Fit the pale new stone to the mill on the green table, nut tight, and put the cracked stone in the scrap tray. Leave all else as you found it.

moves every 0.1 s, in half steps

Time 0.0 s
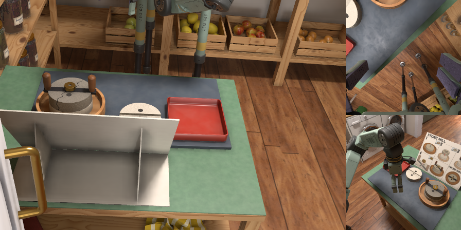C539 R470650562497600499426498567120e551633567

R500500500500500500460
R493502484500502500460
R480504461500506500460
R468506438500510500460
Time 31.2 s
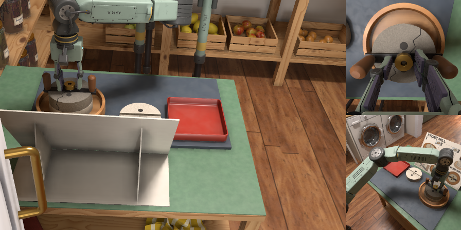C539 R441689509500600500400500505042e517644554

R498500499500606500500
R498502499500608500500
R500500500500608500500
R500500500500608500500
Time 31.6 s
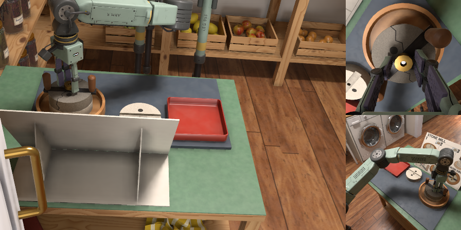C539 R441689509500600500436500577042e517647553

R500500500500608500500
R498500499500608500500
R500500500500606500500
R499500502500606500500
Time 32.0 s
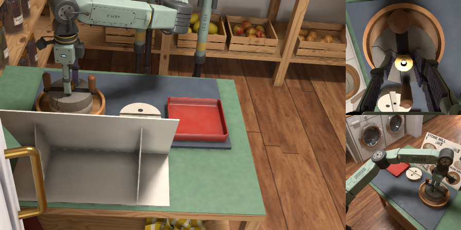C539 R440689509500600500513500599042e517649552

R500500500500606500500
R498500499500608500500
R500500500500604500500
R500500500500606500500e501490503
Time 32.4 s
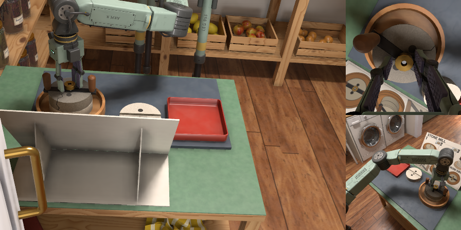C539 R440689509500600500581500558042e517651552

R500500500500606500500
R499500502500608500500
R499502502500606500500
R500500500500610500500
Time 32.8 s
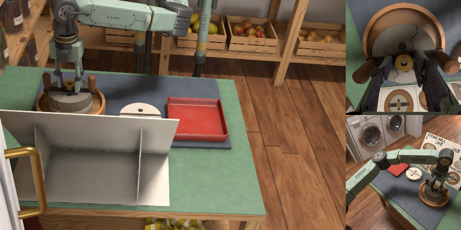C539 R440689510500600500598500481042e517651552

R502500501500608500500
R502500501500600500500
R500500500500560500500
R500500500500522500500
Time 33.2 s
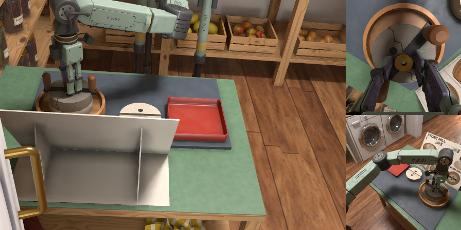C539 R440689510500600500564500423042e517653551

hold
hold
R500500500500498500478
hold
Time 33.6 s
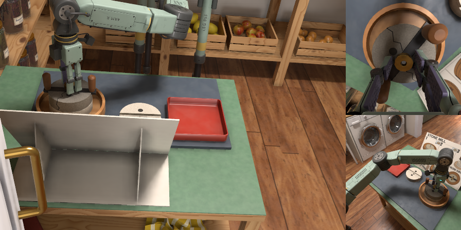C539 R440689510500600500563500422042e517653551

hold
hold
hold
hold
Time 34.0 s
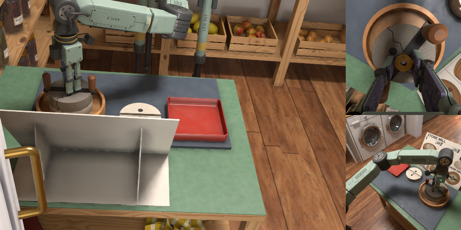C539 R440689510500600500563500423032e517653551

hold
hold
R500500500500494500500
R500500500500454500500
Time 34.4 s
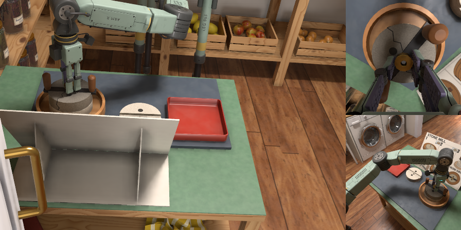C539 R440689510500600500565500424031e517653551

R500500500500412500500
R500498500500396500500
R500498500500392500500
R500498500500392500500
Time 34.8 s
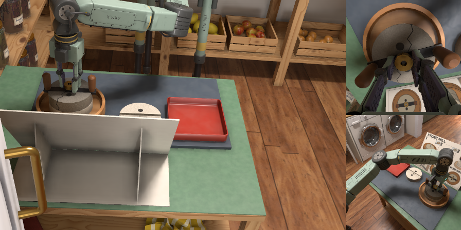C539 R440689510500600500599500487031e517651552

R500498500500392500500
R500498500500390500500
R500498500500390500500
R500498500500394500500
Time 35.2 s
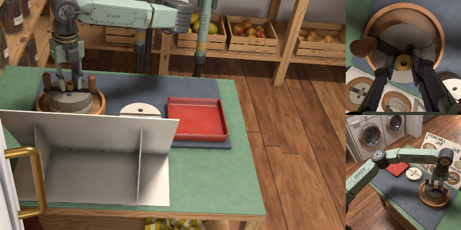C539 R440689509500600500577500564031e517648553

R500498500500390500500
R500498500500390500500
R500498500500392500500
R500498500500392500500
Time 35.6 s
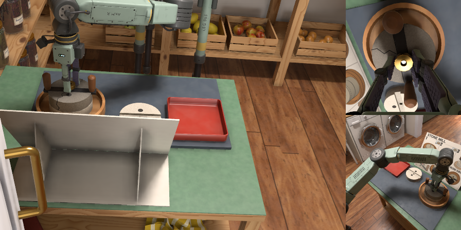C539 R441689509500600500504500600031e517645554

R500498500500392500500
R500498500500392500500
R500498500500394500500
R500498500500392500500
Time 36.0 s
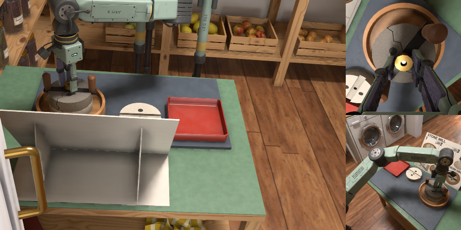C539 R441689509500600500429500570031e517642555

R500498500500392500500
R500498500500390500500
R500498500500390500500
R500498500500390500500e501492503
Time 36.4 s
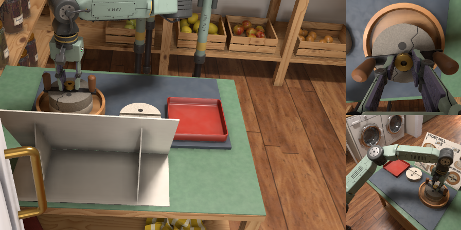C539 R441689510500600500400500495031e517639556

R500498500500392500500e502506497
R500498500500390500500
R500498500500390500500e500502500
R500498500500392500500e501506498
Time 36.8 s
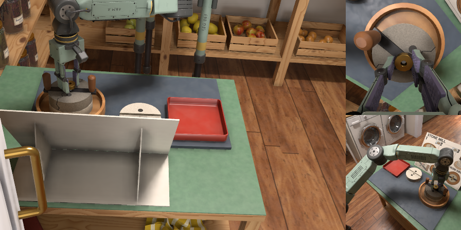C539 R441689510500600500437500423031e517639556

R500496500500400500500
R499494502500436500500
R499494502
R500496500
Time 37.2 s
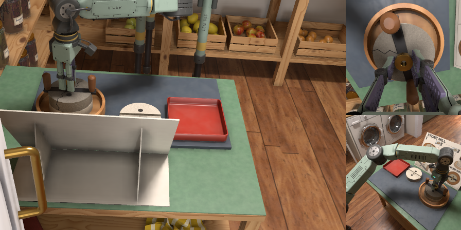C539 R440688510500600500480500402031e517638557

hold
hold
hold
R500480500500502500500
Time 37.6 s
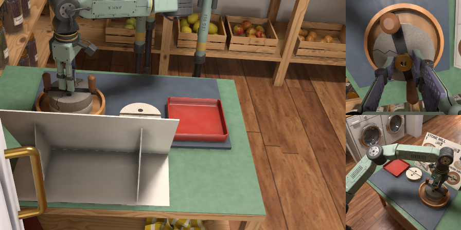C539 R441687510500600500479500402031e517638557

R505460503500506500500
R523446515498514499500
R547444531500520500500e548476513
R567462544502522501500e578500507
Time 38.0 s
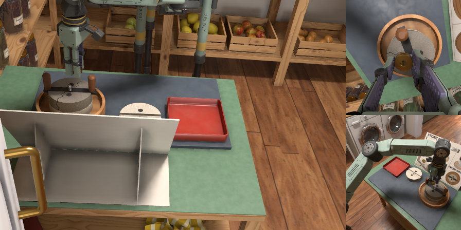C539 R448676515499600499468499405031e522633559

R581486552501522498500e595510510
R586502555501522498500
R588508556503522499500
R584524554503524499500
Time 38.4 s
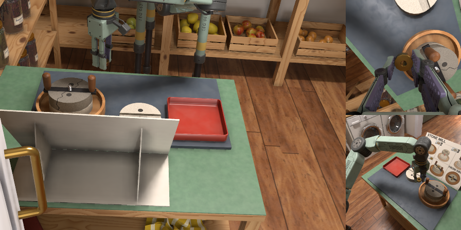C539 R466676527500600499452499412031e544634563

R576542549503526499500
R558566539503528499500
R543586529503528499500
R523596515503524499500
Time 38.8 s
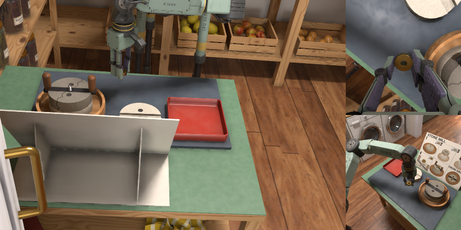C539 R478692534500600500435500424031e560642568

R509596505501520498500e520556488
R502580501500516500500
R499562502500512500500
R502542501500506500500
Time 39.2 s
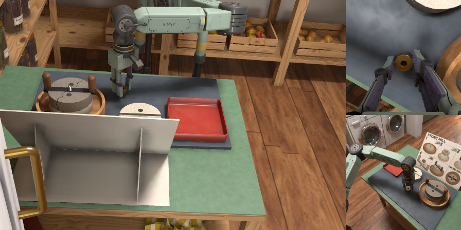C539 R478709535500600500427501432031e563652565

R502530501
R500514500
hold
R500500500
hold
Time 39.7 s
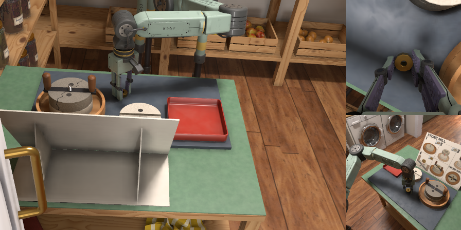C539 R479712535500600500427500432031e563654565

R500500500500500500514
R500500500500500500513
hold
hold
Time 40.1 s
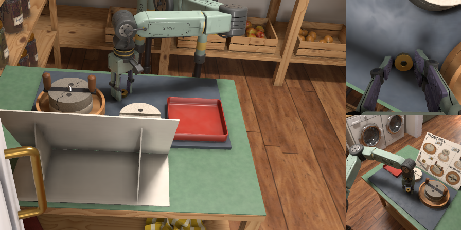C539 R479712535500600500427500432044e564654565

hold
hold
R500496500
R500472500497504498500
R501444498493508496500
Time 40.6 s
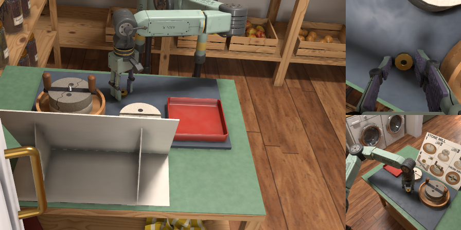C539 R479709534501600499426500433044e563652565

R497424496487518495500
R492420493483526493500
R486422488480530491500
R481430485478530490500
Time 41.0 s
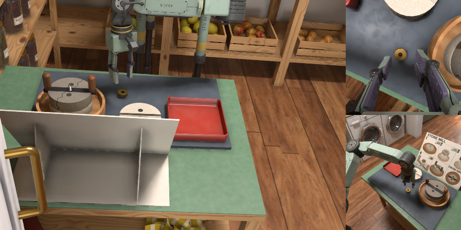C539 R477692533504599486415496447044e560642567

R476440482478528490500
R471444479477530492500
R466456474478530490500e471482495
R459464468478530490500e465502480
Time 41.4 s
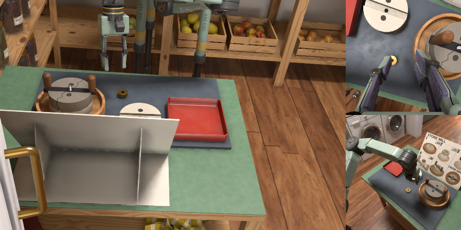C539 R471680528506595469405496468044e554635567

R453474465478530490500e463516472
R450482463479528493500e463508479
R452488464481524494500e466498488
R458494469483520493500e471496491
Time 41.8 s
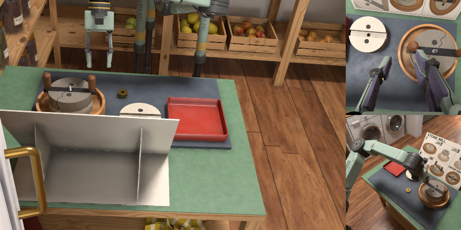C539 R460675520504588453401499490044e545637563

R475498484490512497500
R491500495
hold
hold
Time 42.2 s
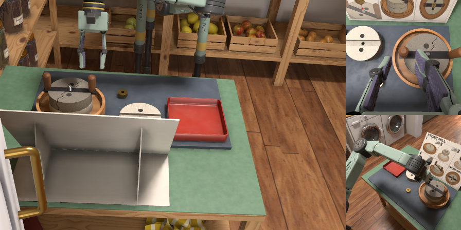C539 R457675518503586450400500495044e543637562

R500520488
R501538478
R503544474
R501540478
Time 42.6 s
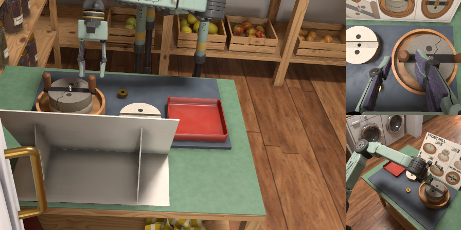C539 R457680515503586450400500495044e544640560

R501532482
R502526485
R500514491
hold
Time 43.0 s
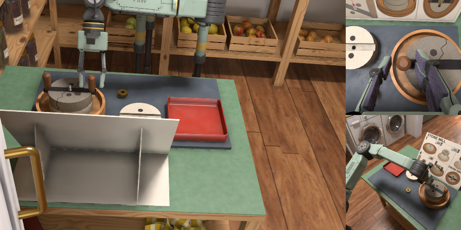C539 R457687511503586450400500495044e544643559

hold
R500500500500500500465
hold
hold
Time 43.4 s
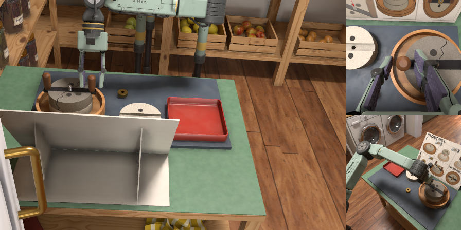C539 R457687511503586450400500495037e544643559

hold
hold
hold
hold
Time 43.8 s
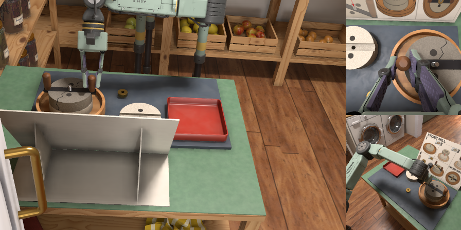C539 R457687511503586450400500495022e544643559

hold
hold
hold
R500482500
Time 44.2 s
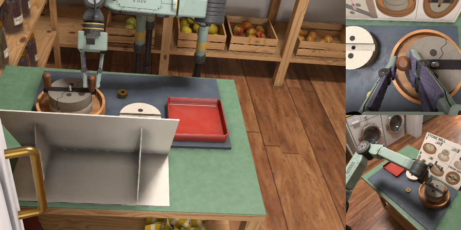C539 R457687511503586450400500495021e544643559

R501464503500502500500
R500456504499504502500
R501456514499506502500
R503466548499514502500
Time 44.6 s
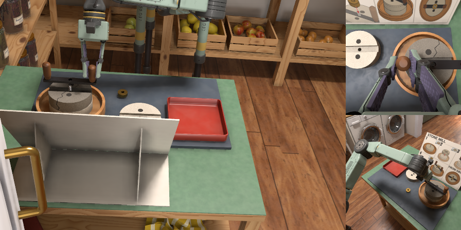C539 R457678513501586449400500499021e544639561

R506478579499518502500
R510496597500520500500
R509512599500520500500e537510512
R507538589502524501500
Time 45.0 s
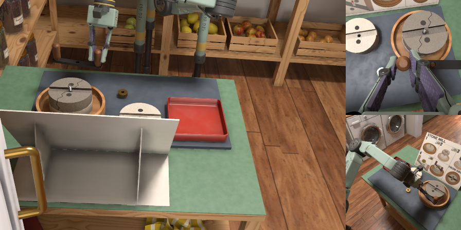C539 R459678534492585449401500515021e552639565

R506564575503526499500
R504584550502524501500
R500596528502522501500
R500584512502518501500
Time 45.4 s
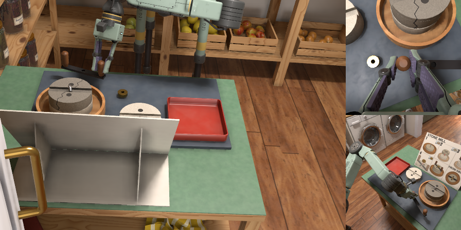C539 R460697544484586452405501532021e559648564

R500564504502514501500
R499542502
R499530502
R502516501
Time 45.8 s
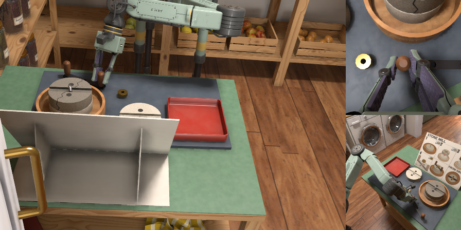C539 R460706544482586453407500536021e561654563

R502504501
hold
hold
R500500500500500500518
hold
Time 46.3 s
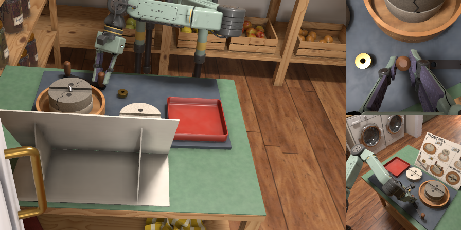C539 R460706544482586453407500536022e561654563

hold
hold
hold
hold
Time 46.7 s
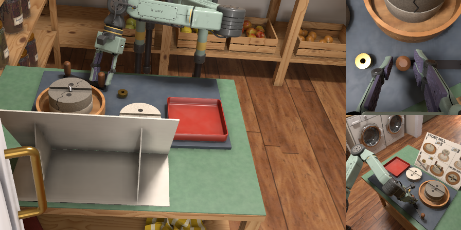C539 R460706544481586453407500536040e561654563

R500488500
R500462500
R500444500502506497500
R499442497505518491500
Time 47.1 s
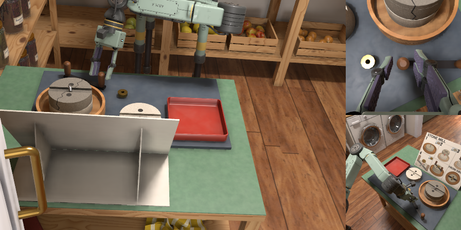C539 R460699544481587453408501538040e561651564

R496448495507528488523
R495454493508532486500
R492456489508532486500
R491460488508532486500
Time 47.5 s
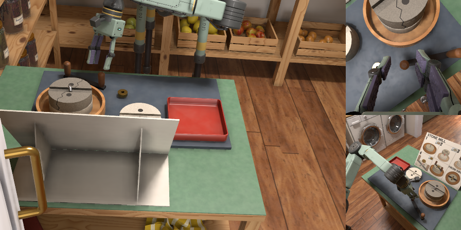C539 R459688542481591463419507558051e560648565

R488466484508532486500
R487470479509534484500
R484476475509532484500
R483480472508532486500
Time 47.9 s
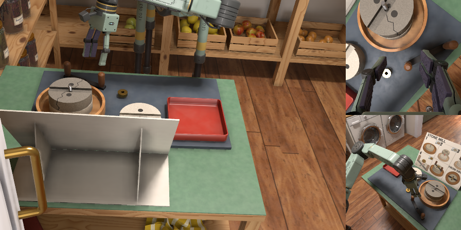C539 R456682538483595474437510577063e553646562

R481484469508532486500
R478490465508532486500
R476494461508532486500
R473498458507532488500
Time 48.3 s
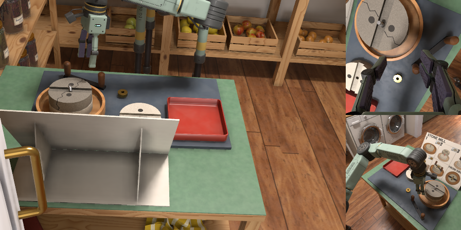C539 R451679530489598484460510591063e543645558

R472502457507532488500
R473510455506532485500
R476516461506532485500
R486522476507530488500
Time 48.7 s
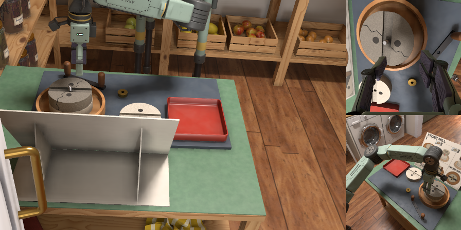C539 R445681521496600493485507599063e529646554

R493518487505522491500
R498508495500510496500
R500502500
hold
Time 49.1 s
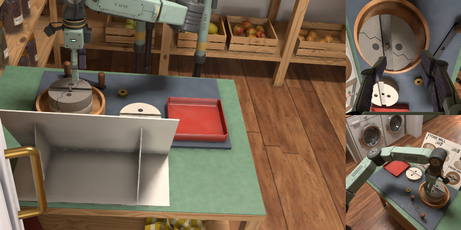C539 R444683519500600495495505600063e526647553

hold
R498516499
R498534499
R498540499e504526493
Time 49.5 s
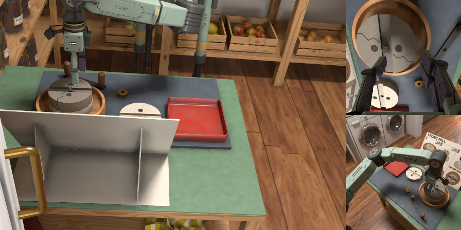C539 R444687519500600495495505600063e526649553

R497534501
R497528501
R500522500
R500514500
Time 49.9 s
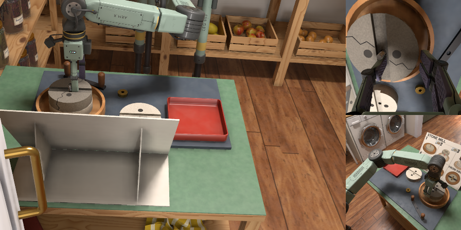C539 R444693519500600495495505600063e527653552

hold
hold
R500502500500500500477
hold
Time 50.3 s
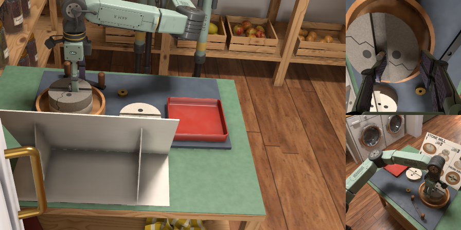C539 R444694519500600494495506600062e527653552

hold
hold
hold
hold
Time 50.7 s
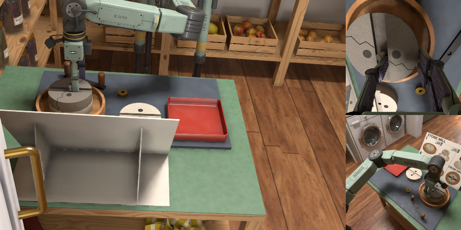C539 R444693519500600494495506600054e527653552

hold
hold
R498498499
R498490499
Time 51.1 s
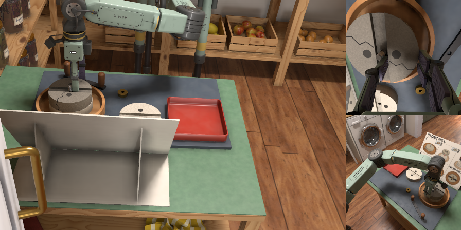C539 R444693519500600494495506600054e527653552

R498476499
R500460500
R500444500497500501500
R500432500495500502500
